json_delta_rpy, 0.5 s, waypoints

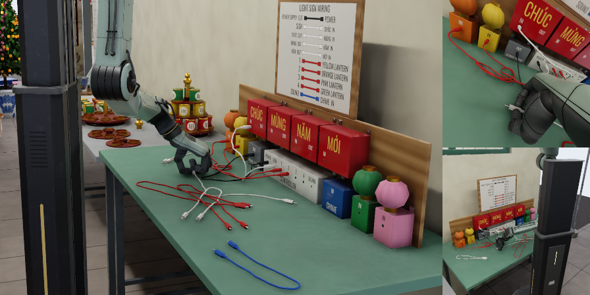R 256 292 -4, -1 16 -99, 100 6 0, 0, tips 23 42 128, 25 67 130, 8 52 86, -14 49 77. Base. Camera 313 -1598 546, 1 97 -23, 100 -1 2

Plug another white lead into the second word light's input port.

{"arm": {"position": {"x": 7.4, "y": -14.2, "z": 48.9}, "rotation": {"roll": 0.7, "pitch": 1.9, "yaw": -11.4}, "thumb": {"thumb_x": 0.6, "thumb_y": 3.6, "thumb_z": -1.3}, "index": {"index_x": 0.1, "index_y": -4.3, "index_z": -2.0}, "middle": {"middle_x": 0.0, "middle_y": -0.1, "middle_z": -1.3}, "ring": {"ring_x": 0.0, "ring_y": 1.0, "ring_z": -1.3}}, "base": {"forward": 0.2, "left": 0.0, "turn_left": 0.0}}
